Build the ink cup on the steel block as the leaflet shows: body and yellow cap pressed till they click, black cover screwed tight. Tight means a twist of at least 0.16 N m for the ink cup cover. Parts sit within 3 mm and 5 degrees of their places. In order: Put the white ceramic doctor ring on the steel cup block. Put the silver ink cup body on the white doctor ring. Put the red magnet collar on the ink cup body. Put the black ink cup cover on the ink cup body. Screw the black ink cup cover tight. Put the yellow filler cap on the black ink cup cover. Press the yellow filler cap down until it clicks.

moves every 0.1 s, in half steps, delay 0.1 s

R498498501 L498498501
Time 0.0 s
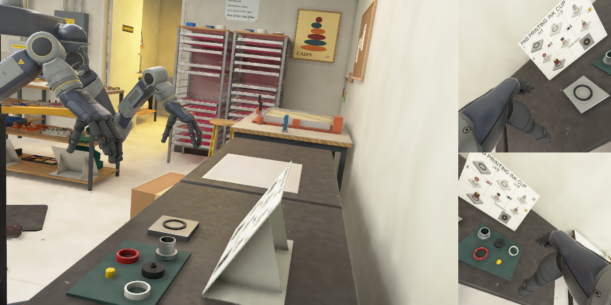C512 R428554476500600500596500473096t515488623i521606624m504606625r487607622l472604602e348552457 L463568598500600500404500527096t515512623i521394624m504394625r487393622l472396602e399570646

B504503500
B515510500
B528519500
B537525500
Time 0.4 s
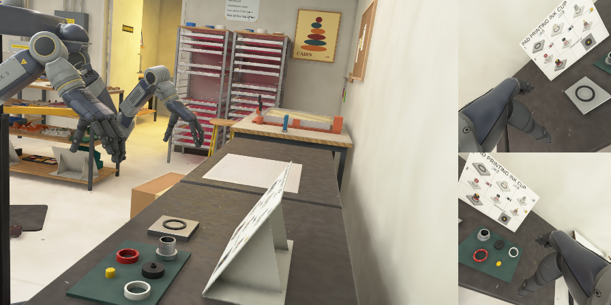C512 R431553477501600501596500473096t515488623i521606624m504606625r487607622l472604602e351552458 L467567599501600500404500527096t515512623i521394624m504394625r487393622l472396602e402570647

B539527500
B534523500
B523515500
B509506500
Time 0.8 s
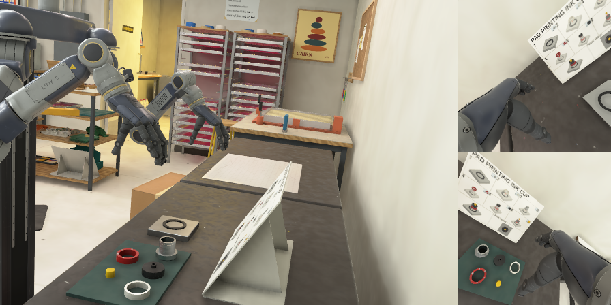C512 R453554485499600500596501473096t515488623i521606624m504606625r487607622l472604602e370552464 L488569607499600500404499527096t515512623i521394624m504394625r487393622l472396602e420570653

hold
hold
hold
hold
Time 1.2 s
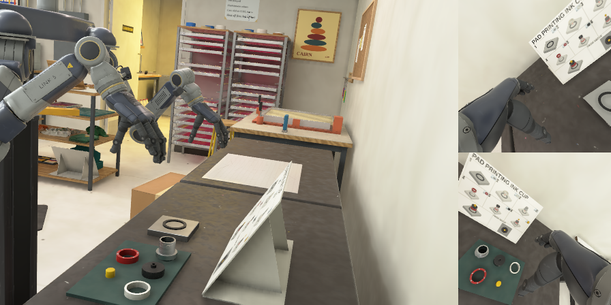C512 R450553484500600500596500472096t515488623i521606624m504606625r487607622l472604602e372552465 L486567606500600500404500527096t515512623i521394624m504394625r487393622l472396602e422570654

hold
hold
hold
hold
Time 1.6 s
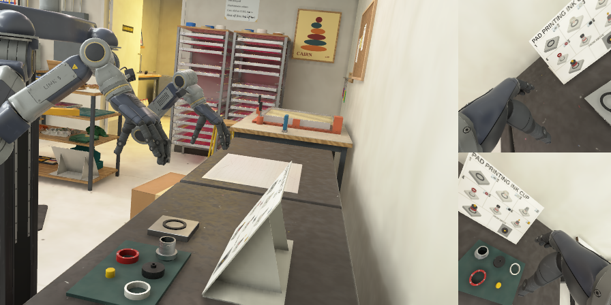C512 R452554484500600500596500473096t515488623i521606624m504606625r487607622l472604602e372552465 L488568606500600500404500527096t515512623i521394624m504394625r487393622l472396602e423570654

hold
hold
Rr500498500
Ri501500500m501500500r500475500l501490505
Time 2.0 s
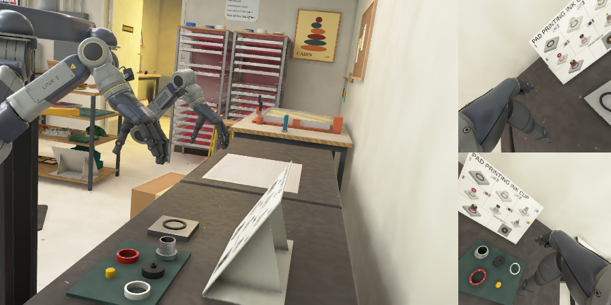C512 R452554484500600500596500473096t515488623i521606624m504606625r487607622l472604602e372552465 L487568606500600500404500527096t515512623i521394624m504394625r487393622l472396602e422570654

Ri502500500m502500500r501445484l504460505
Rr502440459l507438484
Ri502500500r502461446l506447457
Rr502486464l503474456
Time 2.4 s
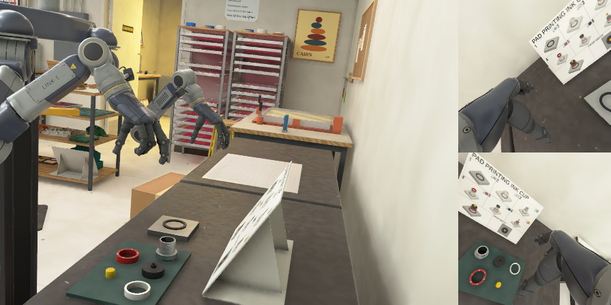C512 R452554484500600500596500473096t515488623i523605624m506606625r489545595l477551599e372552465 L487568606500600500404500527096t515512623i521394624m504394625r487393622l472396602e422570654

Rr501498487l500497472
Rr500500498l500500493
R498502501t500505501i500492501m500495500r500501496l500501496 L500498506
R499512498t500512501i500485501m500488500 L504498524
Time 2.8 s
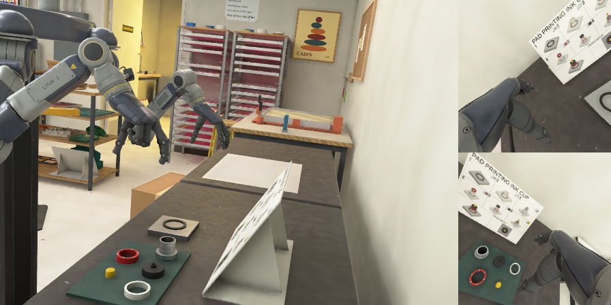C512 R452554484500600500596500473096t515488623i524605624m506606625r490540570l478538562e372552465 L487568606500600500404500527096t515512623i521394624m504394625r487393622l472396602e422570654

R501524493500498500500i500486501m500488500 L508500546
R504540488500496500500t500511500i500496500m500488500 L513500568
R506558483i500497500m500495500l501500500 L517498584
R508576477499498498500t500502500i500501500m501500500 L519498594
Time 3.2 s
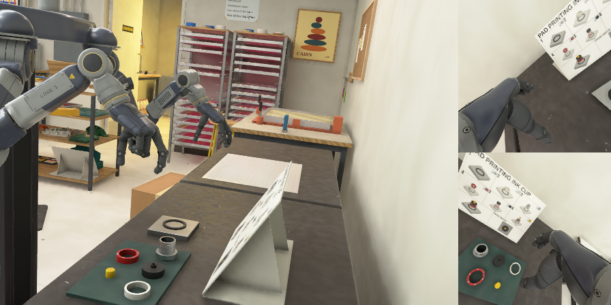C512 R453561482500600500597501474075t515502624i524591626m506592625r490541566l478539560e369556467 L490568618500600500404500527096t515512623i521394624m504394625r487393622l472396602e420571657

R510588472499496498500t500509501i500494500m500497500r500500499l501500499e463540530 L520500598e482492531
R509594470500496500500t500501500i500499500m500498500l500500499e465536530 L519500600e486488534
R509594470500498500500e472534531 L520498598
R510594472499496498500e477530533 L517498584
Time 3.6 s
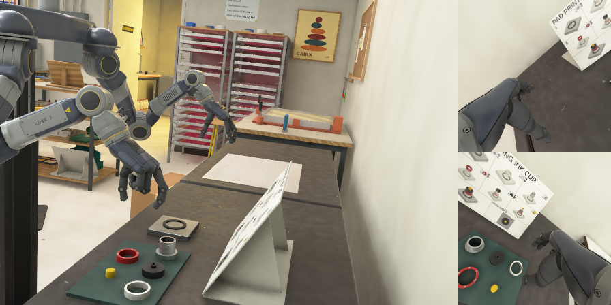C512 R455581476499600501597501477067t515507625i524588626m506589625r490540566l479539559e362564473 L494568639500600500404500527096t515512623i521394624m504394625r487393622l472396602e416569663

R512592471r500500501l500500501e482526529 L513498568
R509592470499498498500e489522526 L510500550
R508592473500498500500e494518522 L505498533
R507588480500496500500e496514521 L500498517
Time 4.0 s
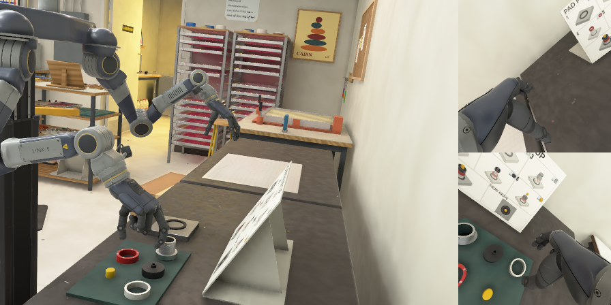C512 R458601470500600500598500479070t515504624i524589626m506589625r490540566l479539560e358570480 L498568653500600500404500527096t515512623i521394624m504394625r487393622l472396602e415567668

R504580488e497514519
R500566494499498498500e498512516
R498548496499498498500
R497528499
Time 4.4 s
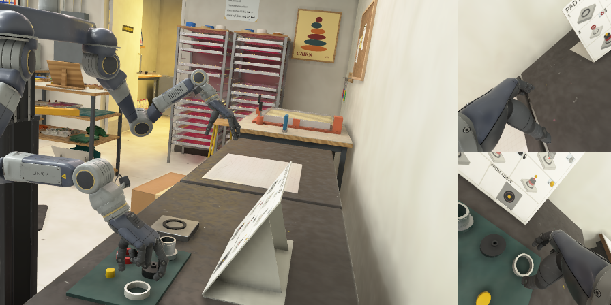C512 R459618467500600501598500481070t515504624i524589626m506589625r490540567l479539560e357573484 L498568654500600500404500527096t515512623i521394624m504394625r487393622l472396602e415566668

R498512501
R498504501
hold
hold
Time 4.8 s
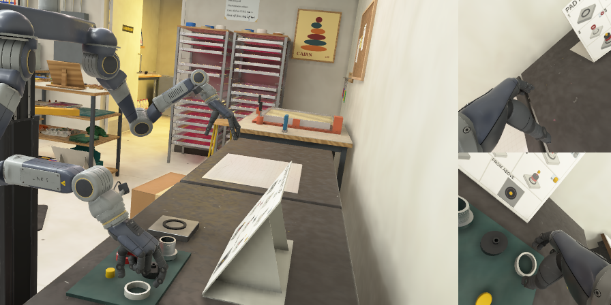C512 R459621467500600500598500482070t515504624i524589626m506589625r490540567l479539560e357574485 L498568654500600500404500527096t515512623i521394624m504394625r487393622l472396602e415566668

hold
R498498501
hold
R498496501 L497498499
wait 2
R497500499
R497508499
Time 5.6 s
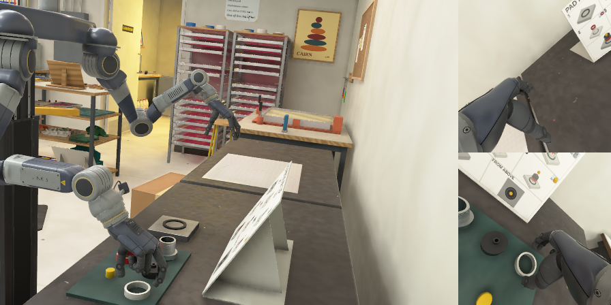C512 R459621467500600500598500482070t515504624i524589626m506589625r490540567l479539560e357574485 L498568654500600500404500527096t515512623i521394624m504394625r487393622l472396602e415566668

R498516501
R498522501
R497522499
R497518499
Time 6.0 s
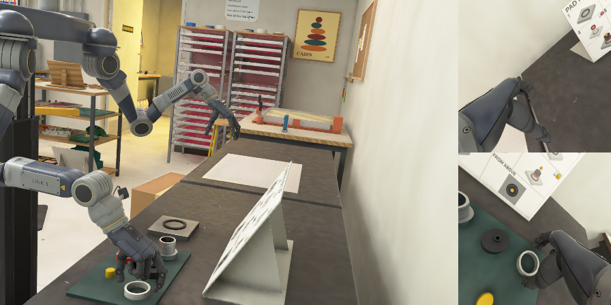C512 R459624467500600500598500482070t515504624i524589626m506589625r490540567l479539560e357574486 L498568654500600500404500527096t515512623i521394624m504394625r487393622l472396602e415566668

R497512499
hold
R498500501
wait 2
Rt500506500i500496500m500495500
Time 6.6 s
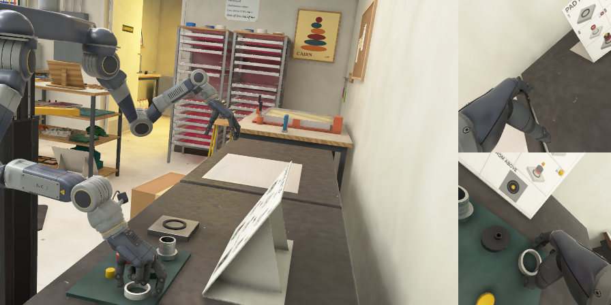C512 R459627467500600500598500482070t515504624i524589626m506589625r490540567l479539560e357575487 L498568654500600500404500527096t515512623i521394624m504394625r487393622l472396602e415566668

hold
Rt500506500i500496500m500495500
Rt500505500i500496500m500495500
Rt500505500i500496500m500495500
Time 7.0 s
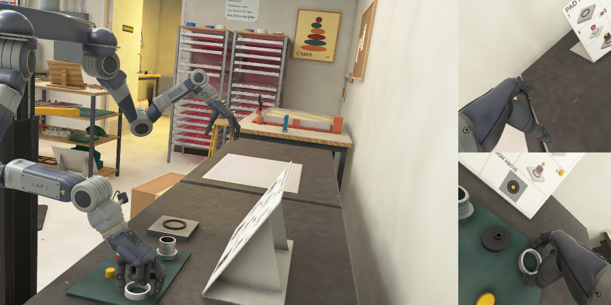C512 R459627467500600500598500482060t515510624i524585626m506584625r490540567l479539560e357575487 L498568654500600500404500527096t515512623i521394624m504394625r487393622l472396602e415566668

Ri500496500m500495500
Rt500499500i500495500m500499500
Ri500495500
Rt500501500i500500499m500499500
Rt500510499i500498499m500496499r500500498l500500499
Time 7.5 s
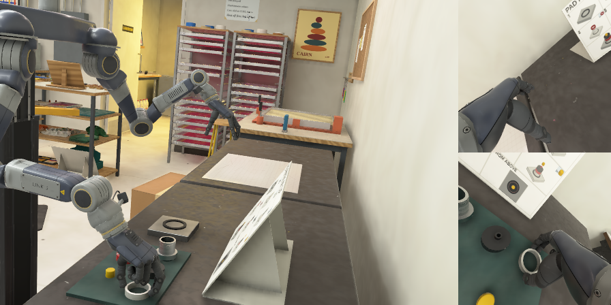C512 R459627467500600500598500482055t515510624i524580626m506581625r490540567l479539560e357575487 L498568654500600500404500527096t515512623i521394624m504394625r487393622l472396602e415566668

Rt501517498i499496499m500493498r500500497l501500497
Rt501519498i499492500m500491498
R498492501500498500500r500500497l501501497
R498482501t501518498i499490499m500490498r500500497l501500497
R497464499500498500500r500500497
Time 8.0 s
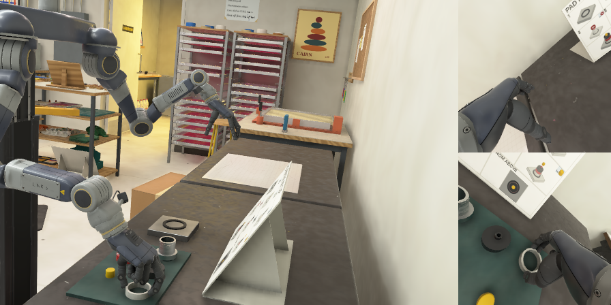C512 R459626467500600500598500482052t515514624i524580625m506580625r490540563l479539557e357575486 L498568654500600500404500527096t515512623i521394624m504394625r487393622l472396602e415566668

R498444501500496500500r500500497l500500498
R501436519500496500500e501488482
R505442554500496500500i499492499r500500497l500500498e504496494
R507460586500496500500e509506511
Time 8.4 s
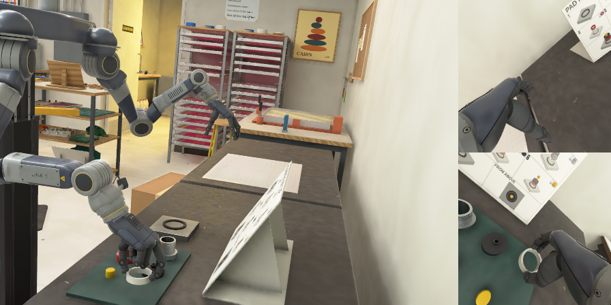C512 R459616469500600500599500484051t515513624i524580625m506579625r490540560l479540554e357573484 L498568654500600500404500527096t515512623i521394624m504394625r487393622l472396602e415566668

R508480605500496500500r500501498l500501498e512514523
R509492613500496500500e516518528
R511496612500496500500e520516528
R510498610500496500500r499501499l500501499e525512524
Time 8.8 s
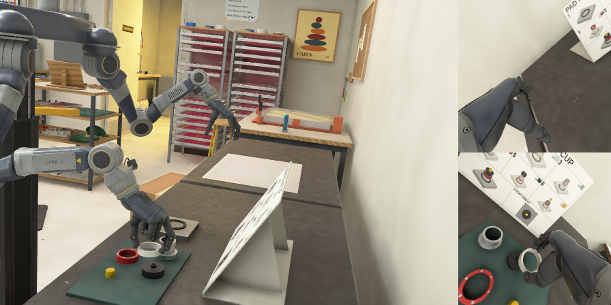C512 R461610490500600500599500487051t515513624i524580625m506579625r491541558l479540552e359576488 L498568654500600500404500527096t515512623i521394624m504394625r487393622l472396602e415566668

R509498611500496500500e529508523
R509496611500496500500e534506521
R510496608500496500500r500501499e541504516
R510496608502496499500e547500513
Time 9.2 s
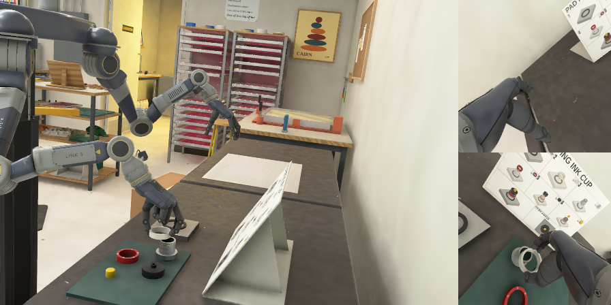C512 R464610514500600499600500490051t515513624i524580625m506579625r490542557l478541551e365578494 L498568654500600500404500527096t515512623i521394624m504394625r487393622l472396602e415566668

R510496608502496499500e553496513
R508496609500496500500e561492516
R509496611500496500500e567488520
R509498607502496499500e568484524
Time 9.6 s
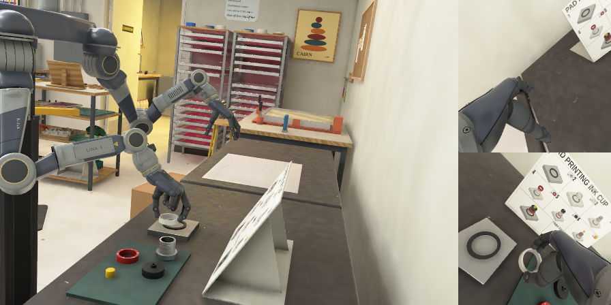C512 R466610538500600500600500493051t515513624i524580625m506579625r490542556l478541551e376577497 L498568654500600500404500527096t515512623i521394624m504394625r487393622l472396602e415566668

R508502600502494499500
R507512581
R503526555499496498500
R500530526
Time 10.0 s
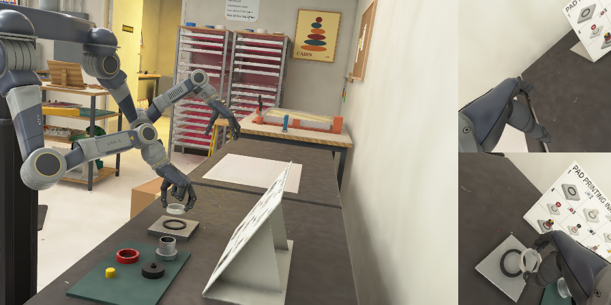C512 R468611560499600500600501496051t515513624i524580625m506579625r490542556l478541551e390574503 L498568654500600500404500527096t515512623i521394624m504394625r487393622l472396602e415566668

R497524508502498499500
R498514501
R497506499
hold
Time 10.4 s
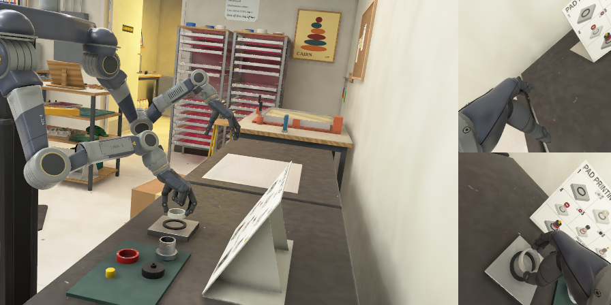C512 R469616564500600500600500498051t515513624i524580625m506579625r490542556l478541551e390575505 L498568654500600500404500527096t515512623i521394624m504394625r487393622l472396602e415566668

hold
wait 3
R497500497
hold
R498498496
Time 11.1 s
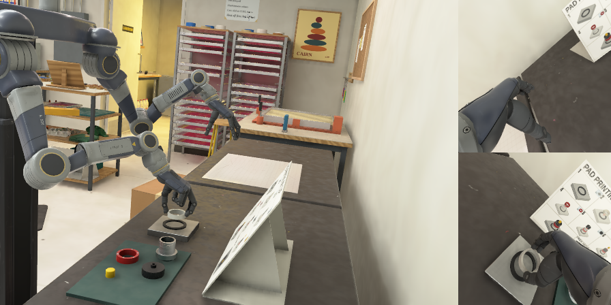C512 R469616564500600500600500498051t515513624i524580625m506579625r490542556l478541551e390575505 L498568654500600500404500527096t515512623i521394624m504394625r487393622l472396602e415566668

hold
hold
hold
R495512498499500507500
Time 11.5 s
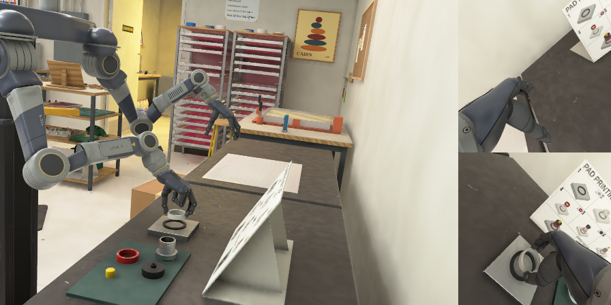C512 R469616563500600500600500498051t515513624i524580625m506579625r490542556l478541551e389575505 L498568654500600500404500527096t515512623i521394624m504394625r487393622l472396602e415566668

R492524497500500515500
R495524498500500517500 L497498499
R499518498500500515500t500518497i500492499r500501500
R502510499501500508500
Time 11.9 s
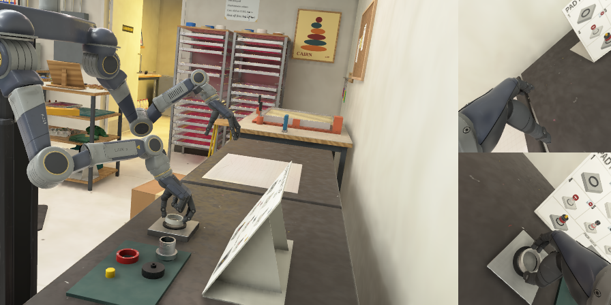C512 R468621563490599500599510498051t515513624i524580625m506579625r490542556l478541551e392574506 L498568654500600500404500527096t515512623i521394624m504394625r487393622l472396602e415566668

R500506500
R502502499500500500500
R504498498
R506498498
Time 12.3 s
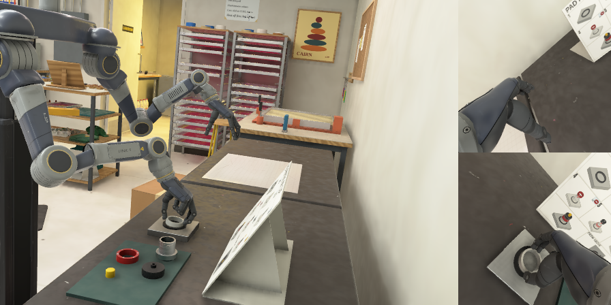C512 R468622563487599500599513498051t515513624i524580625m506579625r490543556l478541551e394573506 L498568654500600500404500527096t515512623i521394624m504394625r487393622l472396602e415566668

R506500498501500497500 L497498499
R504500498501500493500
R499502498500500489500i499494500m500493499e489504494
R497502497498500486500
